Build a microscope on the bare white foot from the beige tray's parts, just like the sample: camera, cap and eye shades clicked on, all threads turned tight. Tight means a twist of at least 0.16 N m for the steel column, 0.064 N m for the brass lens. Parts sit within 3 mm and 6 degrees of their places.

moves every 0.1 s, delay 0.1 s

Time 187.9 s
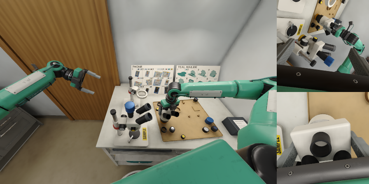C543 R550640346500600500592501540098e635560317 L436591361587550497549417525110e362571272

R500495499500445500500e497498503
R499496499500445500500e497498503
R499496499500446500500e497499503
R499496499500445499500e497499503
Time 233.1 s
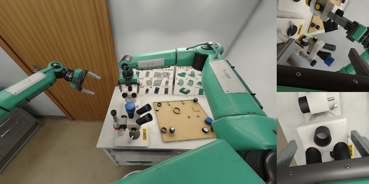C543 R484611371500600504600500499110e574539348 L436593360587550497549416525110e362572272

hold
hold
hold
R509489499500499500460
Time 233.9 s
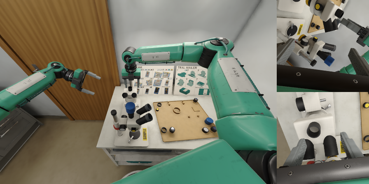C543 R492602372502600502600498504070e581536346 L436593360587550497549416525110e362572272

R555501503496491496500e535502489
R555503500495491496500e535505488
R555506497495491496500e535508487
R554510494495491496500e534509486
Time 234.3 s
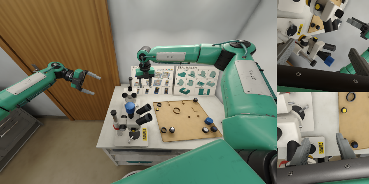C543 R515602374507600496598494517053e597537341 L436593361587550497549416525110e362572272

R553513491495491496500
R551515488495492497500
R550517486495492497500
R550519485494491497500
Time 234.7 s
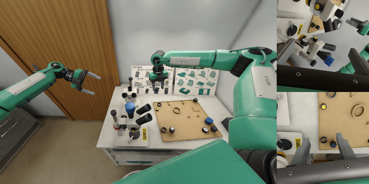C543 R537608371513599490595491530053e613541334 L436593361587550497549416525110e362572272

R549519485494491497500
R548519485495492497500e524509481
R548519484495492496500
R548518483495492497500
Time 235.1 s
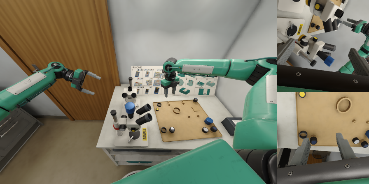C543 R558617365518597484590490543053e626547325 L436593361587550497549416525110e362572272

R548519483494492497500
R547519482494491497500
R546519480494491497500
R545519478494492497500
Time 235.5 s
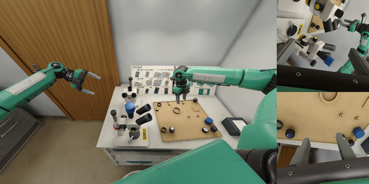C543 R579626359525595479583491555053e637552314 L436593361587550497549416525110e362572272

R544520475494492498500
R542520473494492498500
R541520471494492498500
R540521469494492498500
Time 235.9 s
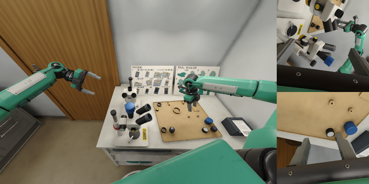C543 R598635349530592474576494565053e646558302 L436593361587550497549416525110e362572272

R539521468494492498500
R537522468493493498500
R533523470494494498500
R523525479496496499500
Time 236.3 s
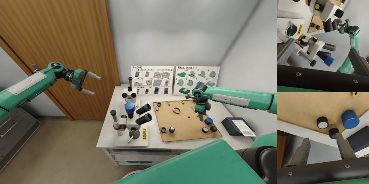C543 R615645337536588469568498574053e653562288 L436593361587550497549416525110e362572272

R514525487499497499500
R506516494
R501505497500500500500
hold
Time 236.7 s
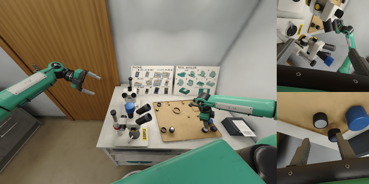C543 R622655331538587468564500577053e654562285 L435593361587550497549417525110e362572273

hold
hold
hold
R498498500
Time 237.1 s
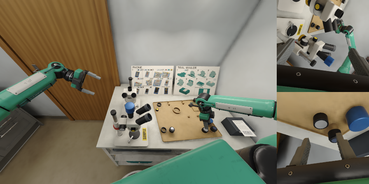C543 R622655331538587468564500577053e654562285 L436593361587550497549416525110e362572273

hold
hold
hold
R501509496
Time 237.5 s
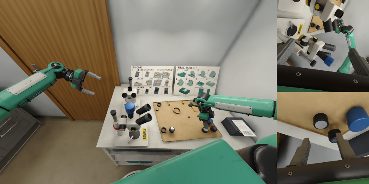C543 R622655331538587468564500577053e654562285 L436593361587550497549416525110e362572272

R503520494
R505526493
R505527493
R504522494
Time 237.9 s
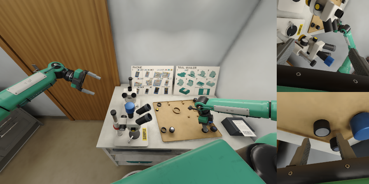C543 R624663329538587468564500576053e653563288 L436593361587550497549417525110e362572273

R502515495
R501507498
hold
hold
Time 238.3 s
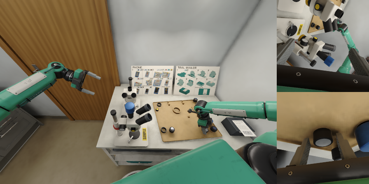C543 R625669328538587468565500576053e652563291 L436593361587550497549416525110e362572272

R499499499500500500472
hold
hold
hold
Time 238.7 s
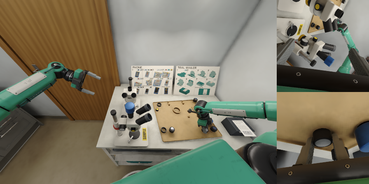C543 R625669328538587468565500576037e651563291 L436593361587550497549416525110e362572272

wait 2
R499486499
R495473501500500502500
R481473507499500507500
R466479515497500512500
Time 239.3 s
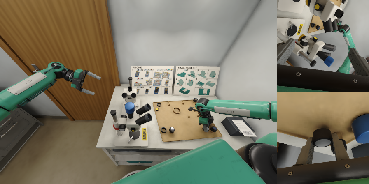C543 R623663329536588468564502576037e653563287 L436593361587550497549416525110e362572272

R457485521496501515500
R454488523496501517500
R453489523497501518500
R452489522497501518500
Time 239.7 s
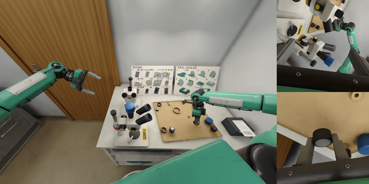C543 R605657337515591462562521575037e650562294 L436593361587550497549417525110e362572272

R452489522497501518500
R453489523498500519500
R452488523498501519500
R452488523498501518500
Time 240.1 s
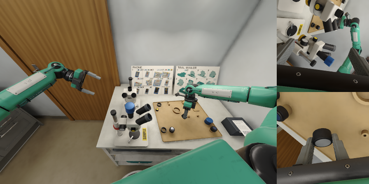C543 R585652347490590458554540574037e645562304 L436593361587550497549417525110e362572272

R453488522499501518500
R454488522500501518500
R454487523500501518500
R454487523500502518500
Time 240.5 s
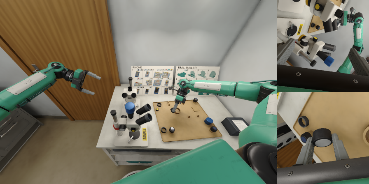C543 R565647357466583456543555572037e638564313 L436593361587550497549417525110e362572272

R453487523501502518500e480506522
R453487523501502518500
R454487523501502518500
R454487523501503518500
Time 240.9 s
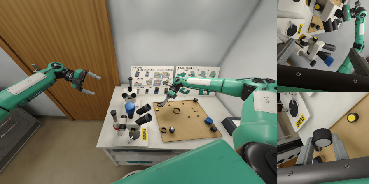C543 R545642368445571457528565571037e630567322 L436593361587550497549416525110e362572272

R454486524502503518500
R454486523503503518500
R454486523503503518500
R454486523502503518500e472517517
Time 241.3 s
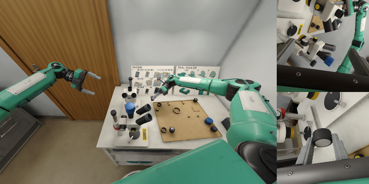C543 R525636378426555461513568572037e621573329 L436593361587550497549416525110e362572272

R456487521502503517500
R458489518502503514500
R462492511501502509500
R469495504
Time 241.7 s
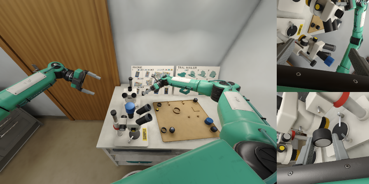C543 R507631387414538465500568573037e610580335 L436593361587550497549416525110e362572272

R483498500
hold
hold
hold
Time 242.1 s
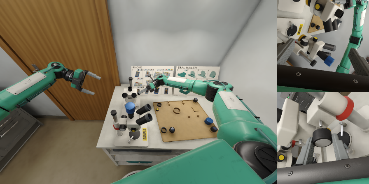C543 R500631387414537465500568573037e605582338 L436593360587550497549416525110e362572272

hold
hold
hold
R500499498
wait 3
R494498500501502501500
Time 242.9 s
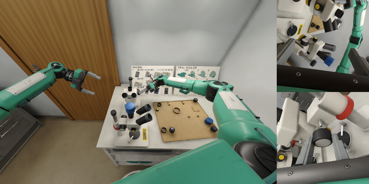C543 R500631387414537465500568573037e605582338 L436593361587550497549416525110e362572272

R489496500500503501500
R489496500
R493498500
R495499499
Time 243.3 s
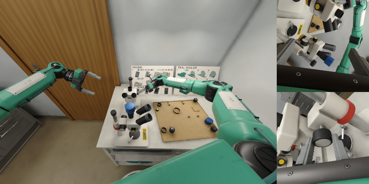C543 R497630388413536467501569573037e604582338 L436593361587550497549416525110e362572272

R496499499
R495499499
R494499499
hold
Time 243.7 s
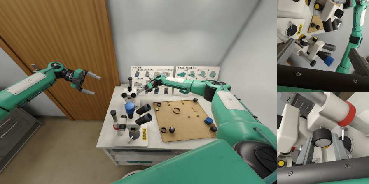C543 R496630388413536467501569573037e603583339 L436593361587550497549417525110e362572272

hold
hold
R499499499501501500500
R503499499
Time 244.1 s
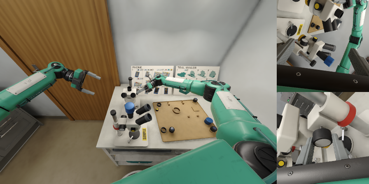C543 R495630388413536467501569573037e602583339 L436593361587550497549417525110e362572272

R503498499
R502498499
R501498499
hold
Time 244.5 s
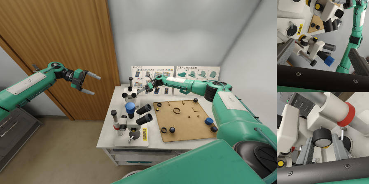C543 R497630388412536468501568573037e604582338 L436593361587550497549416525110e362572272

hold
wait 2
R499499499
R498499498
R497499498
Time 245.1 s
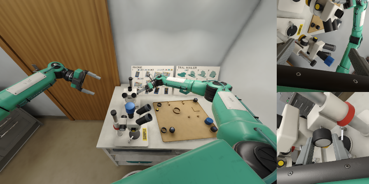C543 R497630388412536468501568573037e604582338 L436593361587550497549416525110e362572272

R497499498
R496499499
R495498498
R496499498
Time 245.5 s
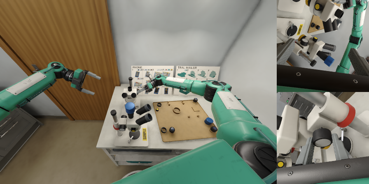C543 R495630388412536468502568573037e603583338 L436593361587550497549416525110e362572272

hold
hold
hold
R495499498
R490499498e489499506
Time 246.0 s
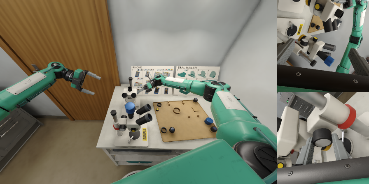C543 R495630388412536468502568573037e603583338 L436593360587550497549416525110e362572272

R491499498
hold
hold
R499499498500500500516
